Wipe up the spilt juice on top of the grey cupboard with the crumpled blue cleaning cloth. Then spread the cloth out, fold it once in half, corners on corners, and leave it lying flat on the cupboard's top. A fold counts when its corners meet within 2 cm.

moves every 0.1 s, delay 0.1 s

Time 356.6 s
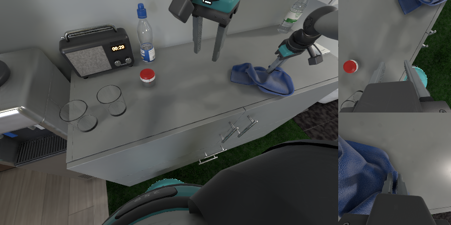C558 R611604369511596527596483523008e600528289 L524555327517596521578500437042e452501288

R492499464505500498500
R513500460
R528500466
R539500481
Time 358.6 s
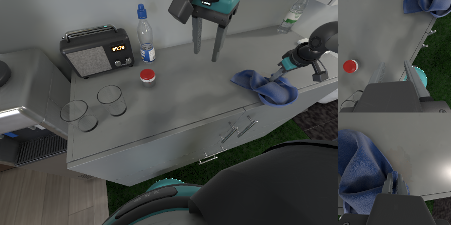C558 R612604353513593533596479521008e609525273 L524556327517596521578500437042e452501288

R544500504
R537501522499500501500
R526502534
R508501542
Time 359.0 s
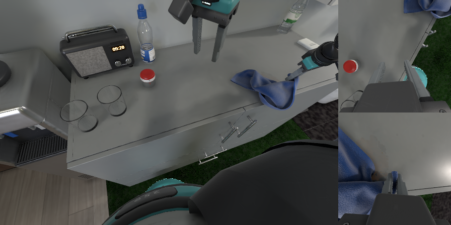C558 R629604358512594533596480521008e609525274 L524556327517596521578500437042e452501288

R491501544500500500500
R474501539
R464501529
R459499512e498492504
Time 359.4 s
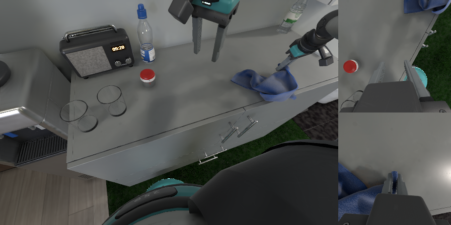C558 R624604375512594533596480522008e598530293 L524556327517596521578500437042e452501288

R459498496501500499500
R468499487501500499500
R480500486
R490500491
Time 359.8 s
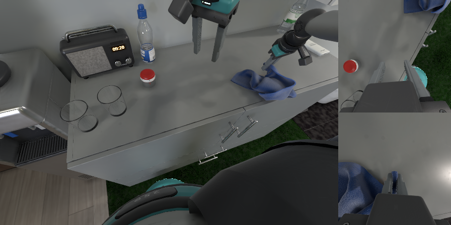C558 R608604373513593533595479522008e600527291 L524556327517596521578500437042e452501288

hold
hold
hold
hold
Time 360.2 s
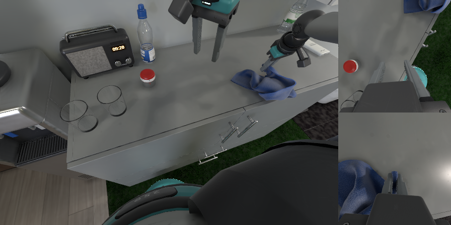C558 R607604371512593533595480522008e601526288 L524556327517596521578500437042e452501288

hold
hold
hold
R500498500 L498500500501501499500
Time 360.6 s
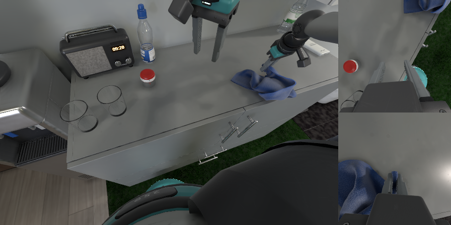C558 R607604371512594533595480522008e601526288 L524556327517596521578500437042e452501288

R497489499498500501500 L489501498503504496500
R494477498497500501500 L478503495505507492500
R489466496495500501500 L467504493508511488500e438511488
R486458495494500502500 L461504491509513487500
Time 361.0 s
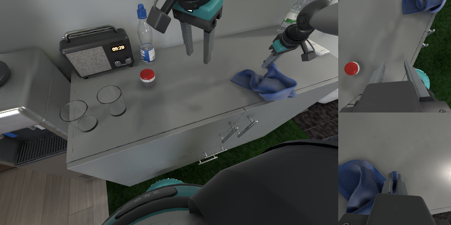C558 R605599371511594531596481522008e602525288 L519556326524594524574498433042e442503287

R482451495493500503500 L459504490510514486500
R480446494492500504500 L459505490510514486500
R477444493491500504500 L458506490510514486500
R475445491491499503500 L458505490510514485500
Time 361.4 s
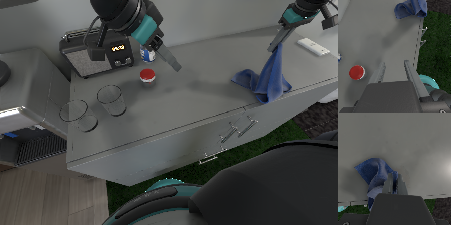C558 R598578369507597521596488525008e601521290 L502558321548582530558495419042e412514276

R472447491491499503500e485479515 L459505490509513485500
R471448490491500504500 L460505491509513487500
R470449490492500504500 L467504493508511489500
R468451489493499503500 L476502495507508492500
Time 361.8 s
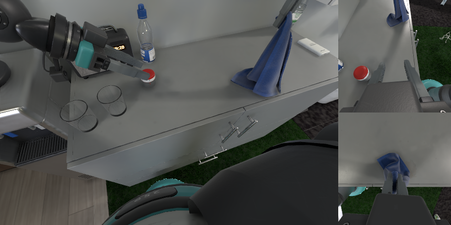C558 R585552365501600507596497527008e595513296 L482560317572563529539498408042e393529254

R467452489 L488501497504505496500
R466453489
R465455489
R463456489501500500500
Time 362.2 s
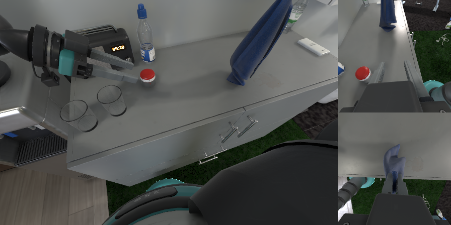C558 R570531360499600503596500528008e587504301 L478560316578557527533500406042e389534247

R461458488
R459461487501500500500
R458464487502500501500
R457468486 L499500500
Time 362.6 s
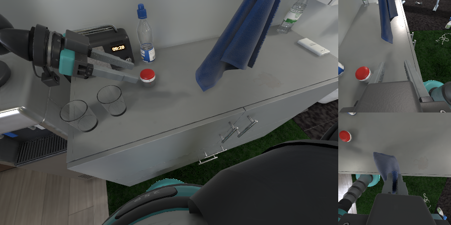C558 R553513354500600505596499528008e579488299 L478560316577557527533500406042e390534247

R460474487501500501500
R464480489
R469485490
R471489491
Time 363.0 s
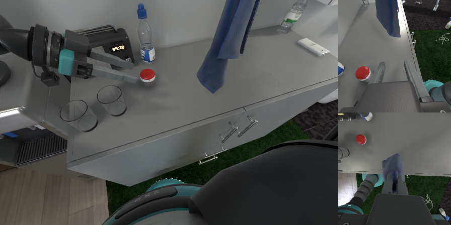C558 R537502349499600506596500528008e569478298 L478560316577557527533500406042e390534247

R471491491
R471493491
R476495492499500500500
R481496494
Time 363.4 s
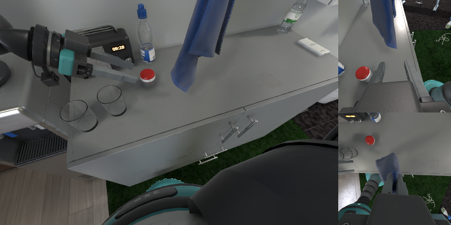C558 R524499345499600506596500528008e562474298 L478560316577557527533500406042e390534247

R489498497
hold
hold
hold
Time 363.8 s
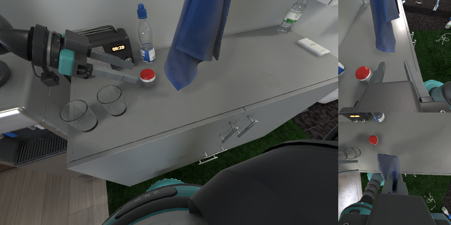C558 R520498344499600505596500527008e558473298 L478560316577557527533500406042e390534247

hold
hold
hold
hold
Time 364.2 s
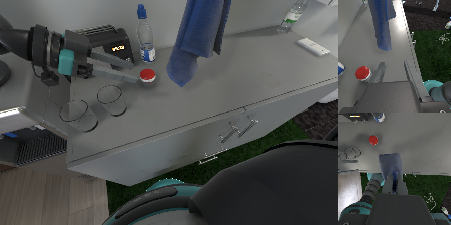C558 R520498344499600505596500527008e558473298 L478560316577557527533500406042e390534247

R500499499
hold
hold
R500500500
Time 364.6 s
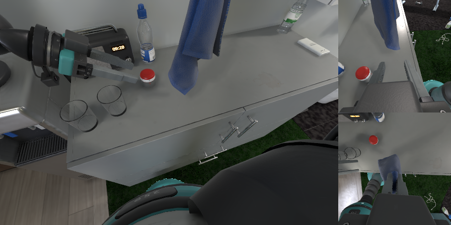C558 R520498344499600505596500527008e558473298 L478560316577557527533500406042e390534247

hold
hold
hold
hold
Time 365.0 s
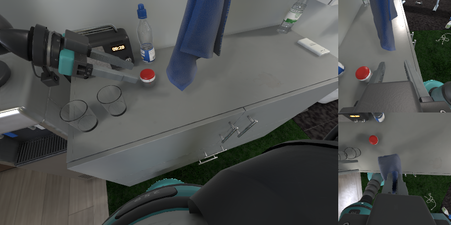C558 R520498344499600505596500527008e558473298 L478560316577557527533500406042e390534247

hold
hold
hold
hold
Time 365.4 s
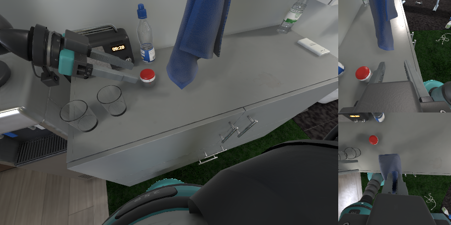C558 R520498344499600505596500527008e558473298 L478560316577557527533500406042e390534247

hold
hold
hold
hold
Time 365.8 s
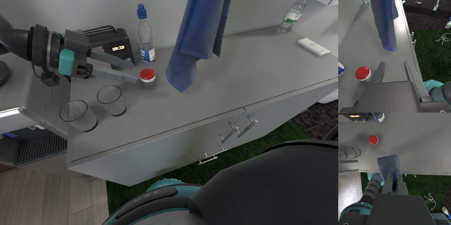C558 R520498344499600505596500527008e558473298 L478560316577557527533500406042e390534247

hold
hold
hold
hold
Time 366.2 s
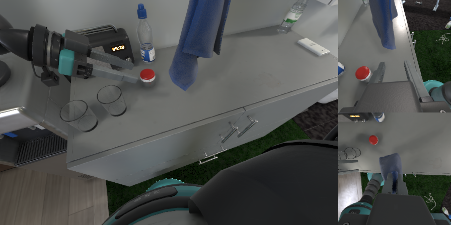C558 R520498344499600505596500527008e558473298 L478560316577557527533500406042e390534247

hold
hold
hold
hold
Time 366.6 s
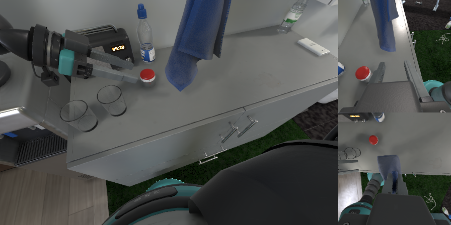C558 R520498344499600505596500527008e558473298 L478560316577557527533500406042e390534247

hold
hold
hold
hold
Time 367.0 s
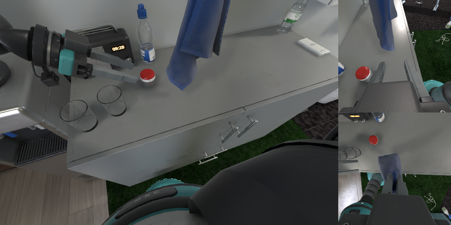C558 R520498344499600505596500527008e558473298 L478560316577557527533500406042e390534247

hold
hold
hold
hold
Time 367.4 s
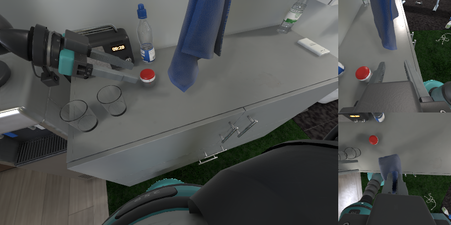C558 R520498344499600505596500527008e558473298 L478560316577557527533500406042e390534247

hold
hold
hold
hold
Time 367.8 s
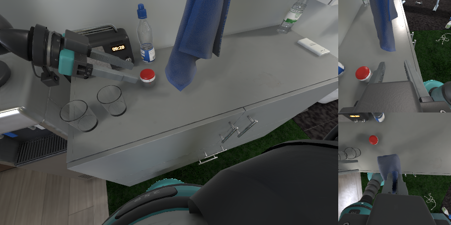C558 R520498344499600505596500527008e558473298 L478560316577557527533500406042e390534247

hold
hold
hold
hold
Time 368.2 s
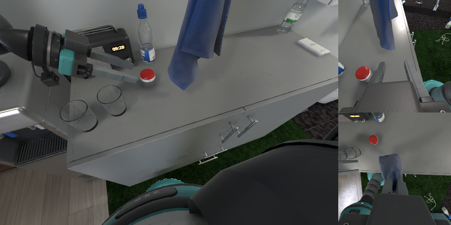C558 R520498344499600505596500527008e558473298 L478560316577557527533500406042e390534247

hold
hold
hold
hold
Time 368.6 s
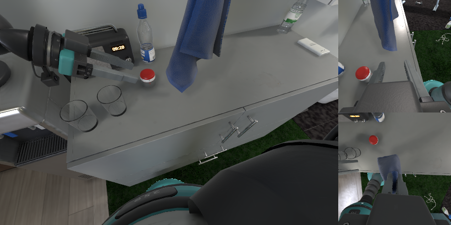C558 R520498344499600505596500527008e558473298 L478560316577557527533500406042e390534247

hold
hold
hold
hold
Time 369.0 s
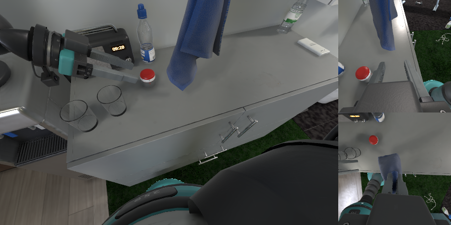C558 R520498344499600505596500527008e558473298 L478560316577557527533500406042e390534247

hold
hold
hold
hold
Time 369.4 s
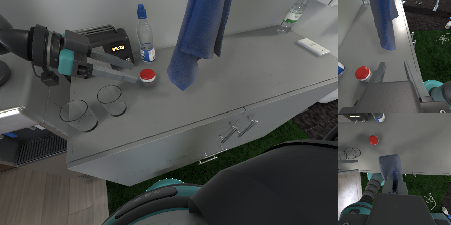C558 R520498344499600505596500527008e558473298 L478560316577557527533500406042e390534247

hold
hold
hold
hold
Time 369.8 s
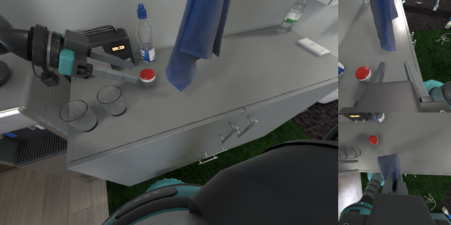C558 R520498344499600505596500527008e558473298 L478560316577557527533500406042e390534247

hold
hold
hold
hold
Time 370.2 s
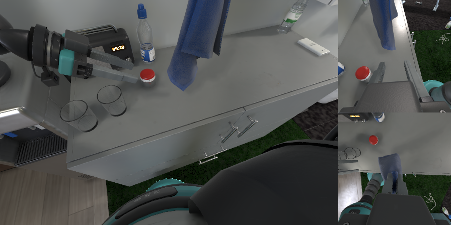C558 R520498344499600505596500527008e558473298 L478560316577557527533500406042e390534247

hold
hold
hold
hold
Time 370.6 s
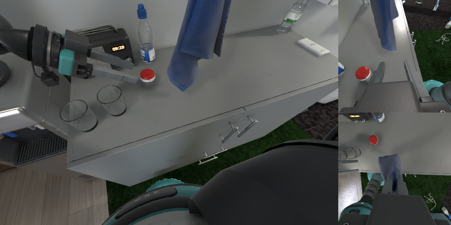C558 R520498344499600505596500527008e558473298 L478560316577557527533500406042e390534247

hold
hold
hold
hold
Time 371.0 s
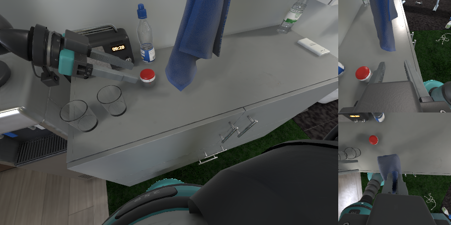C558 R520498344499600505596500527008e558473298 L478560316577557527533500406042e390534247

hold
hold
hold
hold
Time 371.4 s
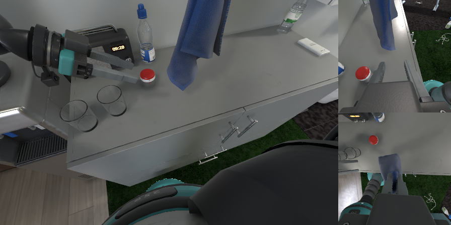C558 R520498344499600505596500527008e558473298 L478560316577557527533500406042e390534247

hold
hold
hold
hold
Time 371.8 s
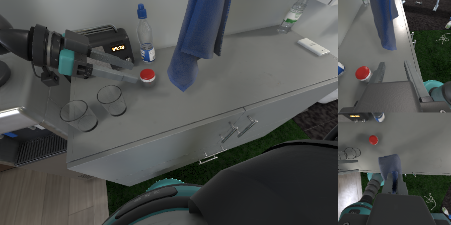C558 R520498344499600505596500527008e558473298 L478560316577557527533500406042e390534247

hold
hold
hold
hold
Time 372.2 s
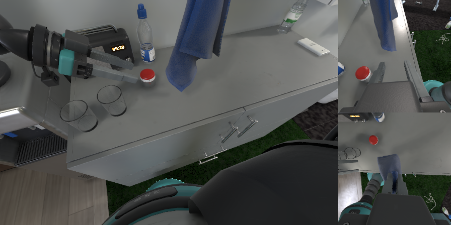C558 R520498344499600505596500527008e558473298 L478560316577557527533500406042e390534247

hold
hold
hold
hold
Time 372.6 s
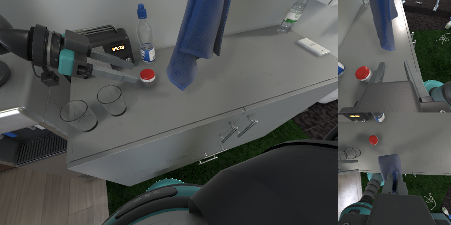C558 R520498344499600505596500527008e558473298 L478560316577557527533500406042e390534247

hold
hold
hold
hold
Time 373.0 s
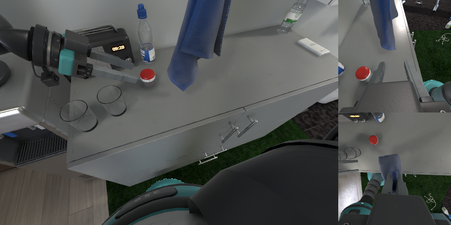C558 R520498344499600505596500527008e558473298 L478560316577557527533500406042e390534247

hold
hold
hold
R500500500500507500500 L506499501501498498488
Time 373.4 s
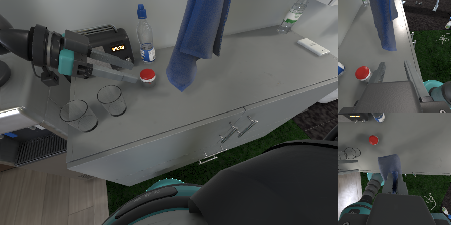C558 R520498344499600505596500527008e558473298 L478560316577557527533500406042e390534247

R500500500500514500500 L512497501502496495500
R500499500500519500500 L515496501503494494500e499499498
R500499500500521500500 L515495502504494494500
R500500500500522500500e497495496 L516495502504494493500
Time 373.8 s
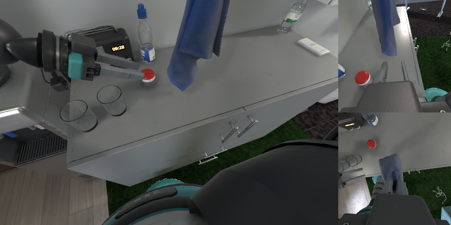C558 R520498344500600505600500506008e558473297 L483559316579551534539501408030e389534247

R500500500500522500500 L517495501504494493500
R500500500501522500500 L517495501504493493500
R500500500501522500500 L516495502504493493500
R500500500500522500500 L516495501504494493500
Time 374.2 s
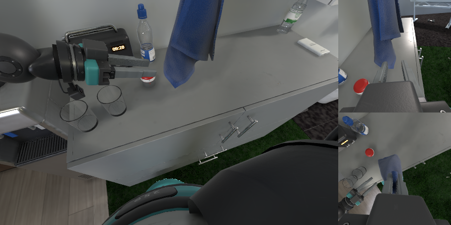C558 R521498344501600505596500473008e557471296 L490557317580540544548501412030e390535247

R499500500500523500500 L516495501504494493500
R499500500500523500500 L517495501504494493500
R500499500500522500500e495495496 L517494501504494493500
R501499500500521500500 L515495502504494493500
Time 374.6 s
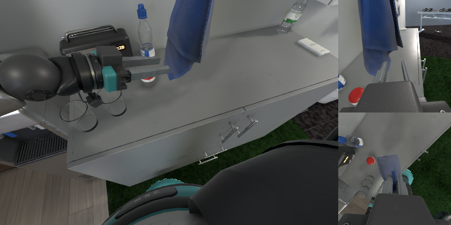C558 R520498344503600504581500442007e555470296 L497554317580529553555501417030e392541249

R500500499500520500500 L513495502504494494500
R500500500500516500500 L511496502503495495500
R500500500501512500500 L509497501503496496500
R499500499500507500500 L505498500502497497500
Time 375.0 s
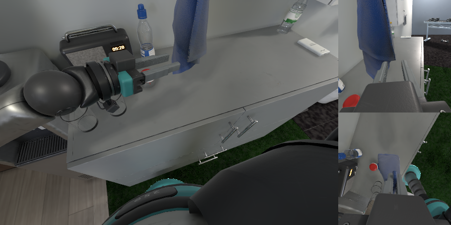C558 R521498344504600503562500422006e553469295 L503552318577519560562500421030e398555250

hold
R500500501500500500490
hold
hold
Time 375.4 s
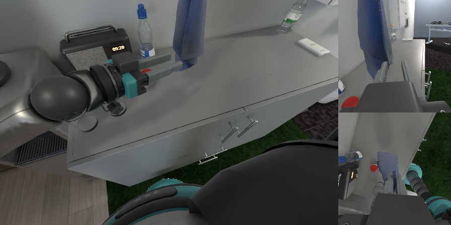C558 R520498344504600503559500419005e553469295 L504552318576517562563500423030e400559249

hold
hold
hold
hold
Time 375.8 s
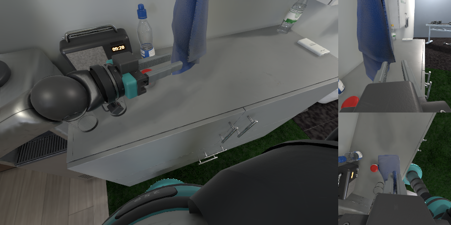C558 R520498344504600503559500420005e553469295 L504552318576517562563500422030e400559249

hold
hold
hold
hold
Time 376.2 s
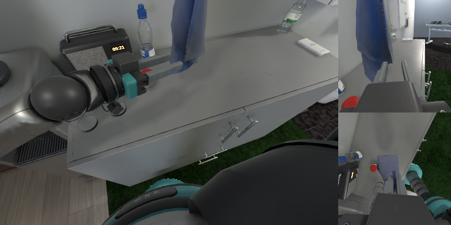C558 R520498344504600503559500420005e553469295 L504552318576517562563500422030e400559249

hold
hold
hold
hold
